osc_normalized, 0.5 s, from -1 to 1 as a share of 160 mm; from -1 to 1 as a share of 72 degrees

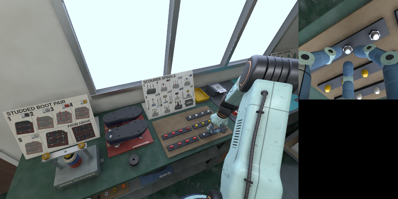R 340 -371 61, 1 1 -100, 88 48 1, 22, tips 0 -20 147, 17 10 146, -16 9 146. Base. Camera 47 180 767, 69 -26 -68, -35 -94 0

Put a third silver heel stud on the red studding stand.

[-0.004, -0.003, -0.017, -0.002, 0.003, 0.002, 0.68, 0.000, 0.000, 0.000, 0.000, 0.000, 0.000, 0.000, 0.000, 0.000, 0.000, 0.000, 0.000]
